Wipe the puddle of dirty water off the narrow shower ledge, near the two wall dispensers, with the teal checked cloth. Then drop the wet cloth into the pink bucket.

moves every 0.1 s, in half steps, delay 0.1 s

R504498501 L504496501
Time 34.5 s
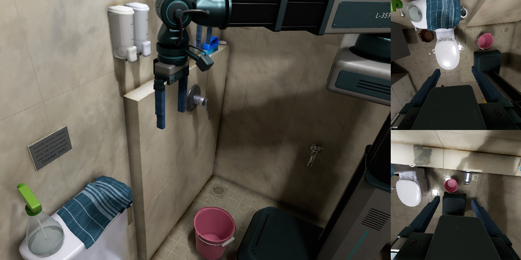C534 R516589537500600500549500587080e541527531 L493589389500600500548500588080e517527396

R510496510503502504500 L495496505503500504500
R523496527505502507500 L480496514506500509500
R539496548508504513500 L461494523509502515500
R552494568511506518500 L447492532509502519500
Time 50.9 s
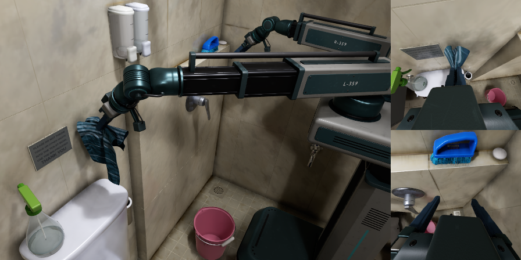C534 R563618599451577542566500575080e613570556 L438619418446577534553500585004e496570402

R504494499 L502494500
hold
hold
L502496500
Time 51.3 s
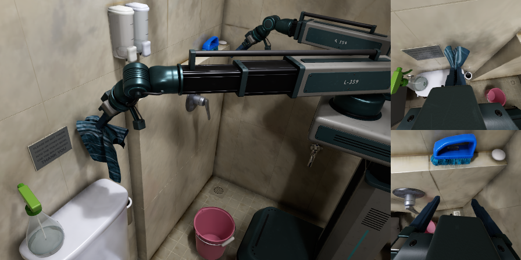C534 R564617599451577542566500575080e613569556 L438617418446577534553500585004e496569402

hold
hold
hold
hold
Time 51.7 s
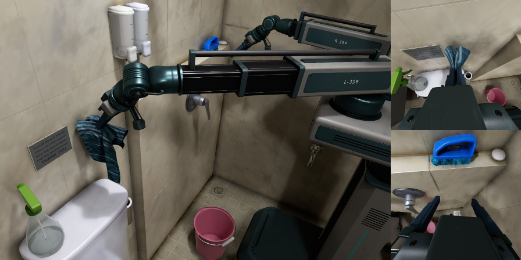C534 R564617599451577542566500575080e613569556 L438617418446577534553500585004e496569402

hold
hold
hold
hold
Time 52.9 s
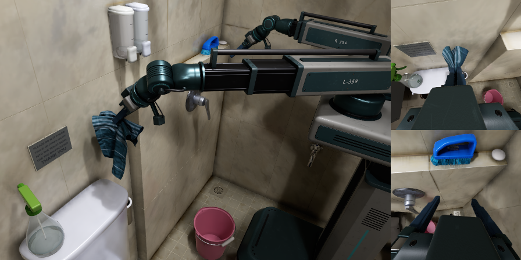C534 R564617599451577542566500575080e613569556 L451616425442575534551500586004e509569408

L578484574505498507500
L571484583503498506500
L562486591503500506500
L557488596503500506500
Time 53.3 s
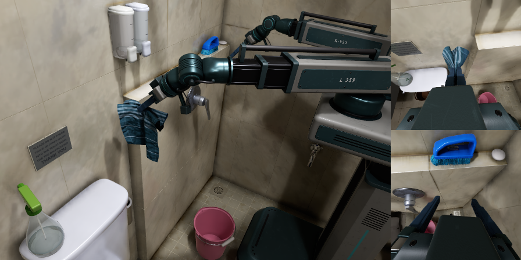C534 R564617599452577542566500575080e613569556 L466613441438571534549500587004e528569420

L555488598505500505500
L553488598505500505500
L553488596503500506500
L549488597503502506500
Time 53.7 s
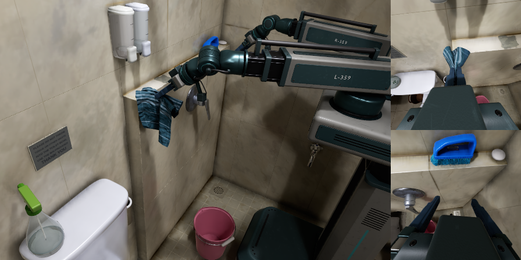C534 R564617599452577542566500575080e613568556 L477611462436568536549500587004e541568436

L538488601505502505500
L520488602505500505500
L493488601503500506500
L470490596503500506500
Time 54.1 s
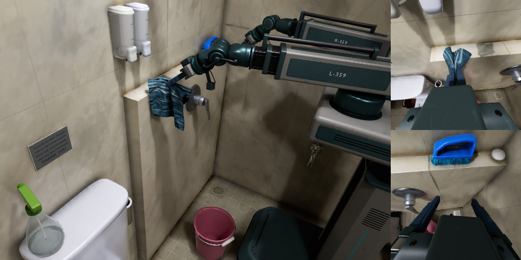C534 R564617599452577542566500575080e613568556 L483609483433565537549500587004e549568451

L452494585
L444500573500500500500
L443504557499502496500
L449512545497502492500
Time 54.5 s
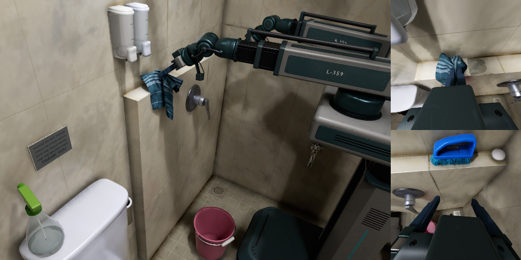C534 R564617599451577542566500575080e613569556 L473609500433564537549500587004e540569466

L464524526491500485500
L478534514488500480500
L492534503488500480500
L500526500491500483500
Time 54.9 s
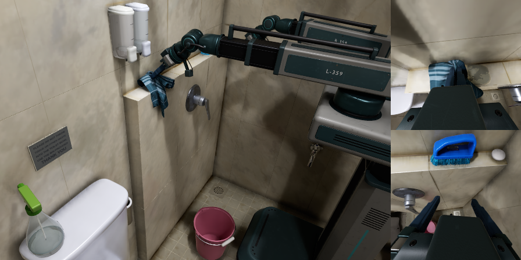C534 R564617599451577542566500575080e613569556 L466614505439572534549500587004e527569474

L504514497494500491500
hold
L504498499
hold
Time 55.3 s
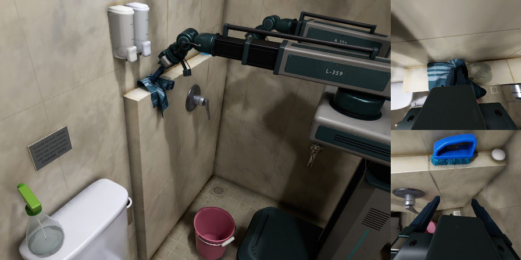C534 R564617599451577542566500575080e613569556 L466618505445578531549500587004e523569477

hold
hold
hold
hold
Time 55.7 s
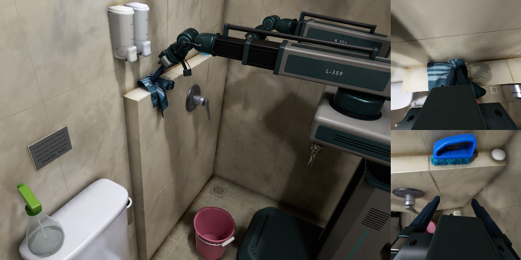C534 R564617599451577542566500575080e613569556 L466618506445578531549500587004e523569477

hold
L504500497500500498500
L504504497499498496500
L502506498497498494500
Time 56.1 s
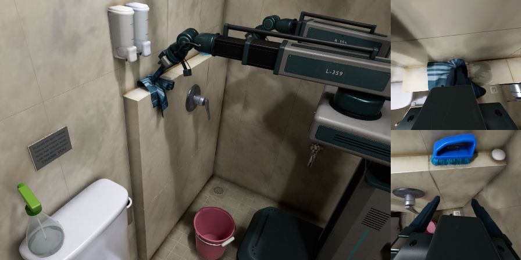C534 R564617599451577542566500575080e613569556 L466618505446578531549500587004e523569477

L500506500497500494500
L502508500497500492500
L502508498497500492500
L502496498500500500500
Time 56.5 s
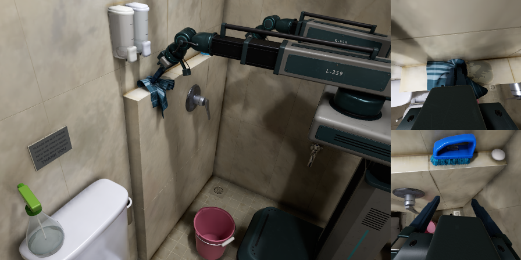C534 R564617599451577542566500575080e613569556 L466619506449581529549500587004e521569478

hold
hold
L500498500500500500500
hold
